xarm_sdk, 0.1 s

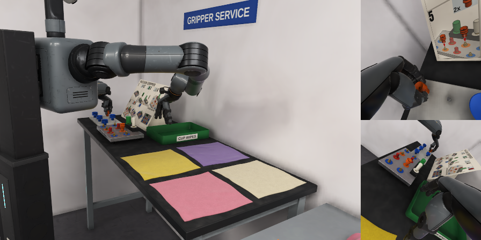R 488 -136 147, -1 1 -100, 34 94 1, 96, tips 17 -13 122, 29 106 123, 6 107 125, -18 107 121. L 682 556 41, 0 0 -100, -91 -42 0, 16, tips 16 -32 122, 25 -64 124, 6 -65 124, -13 -41 60. Base. Camera -471 -973 452, 77 59 -24, 62 -79 4
right.set_servo_cartesian([488.5, -135.7, 147.2, 179.6, -0.6, 160.0])
right.set_gripper_position(850)
right.move_thumb(16.9, -12.7, 121.9)
right.move_index(29.1, 106.0, 123.5)
right.move_middle(5.6, 107.0, 124.6)
right.move_ring(-18.0, 106.8, 121.1)
left.set_servo_cartesian([682.3, 555.8, 41.5, 179.9, -0.1, -65.0])
left.set_gripper_position(140)
left.move_thumb(16.3, -32.2, 122.5)
left.move_index(25.1, -64.4, 124.3)
left.move_middle(5.6, -64.6, 123.9)
left.move_ring(-13.3, -40.7, 59.8)
base.move(0.0, 0.0, 0.0)

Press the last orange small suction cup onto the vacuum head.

right.set_servo_cartesian([488.2, -135.7, 147.5, 179.6, -0.6, 160.0])
right.move_thumb(16.8, -12.7, 121.9)
left.set_servo_cartesian([682.5, 555.9, 49.2, 179.9, -0.1, -65.0])
left.set_gripper_position(13)
left.move_thumb(18.8, -51.7, 115.5)
left.move_index(24.2, -53.1, 120.7)
left.move_middle(5.6, -54.5, 120.2)
left.move_ring(-13.3, -41.7, 56.8)
